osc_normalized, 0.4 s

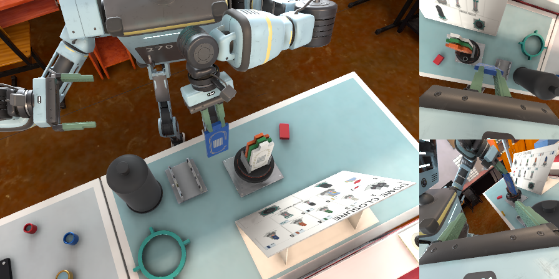R 422 -222 348, -2 97 -23, 95 -5 -31, 110. L 522 78 308, 33 9 -94, 26 -97 0, 23. Base. Camera 901 32 951, -47 3 -88, 16 99 -5

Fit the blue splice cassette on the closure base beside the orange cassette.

[0.000, 0.000, 0.000, 0.000, 0.000, 0.000, -1.00, -0.028, 0.519, -0.035, 0.000, 0.000, 0.000, 0.99, 0.000, 0.000, 0.000]
